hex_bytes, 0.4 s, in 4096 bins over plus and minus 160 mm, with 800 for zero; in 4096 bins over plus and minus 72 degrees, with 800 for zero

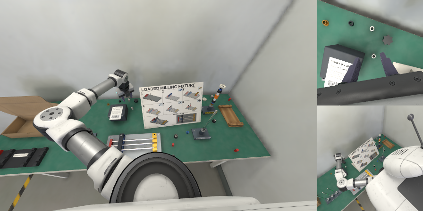R -235 575 555, -9 98 18, 82 -3 57, 49. Base. Head -3 50. Camera 697, 0 77 64, 100 0 0

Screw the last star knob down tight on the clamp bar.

8D5A4E8888547424DA8DE800800800800800
